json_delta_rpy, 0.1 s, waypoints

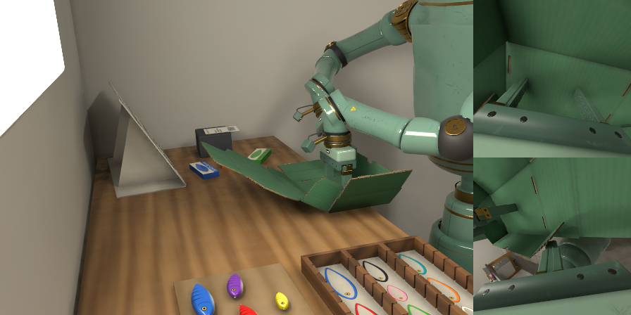R 349 -163 54, 1 58 -82, -1 -82 -58, 0. L 439 29 15, 0 0 -100, -3 -100 0, 89. Base. Camera 946 1110 466, -22 -93 -28, -97 25 -7

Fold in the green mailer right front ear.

{"right": {"position": {"x": 15.2, "y": 43.0, "z": 14.2}, "rotation": {"roll": -0.2, "pitch": 0.0, "yaw": -0.1}}, "left": {"position": {"x": -0.9, "y": 1.5, "z": -6.8}, "rotation": {"roll": -0.4, "pitch": 0.2, "yaw": -0.2}}, "base": {"forward": 0.1, "left": 0.0, "turn_left": 0.0}}
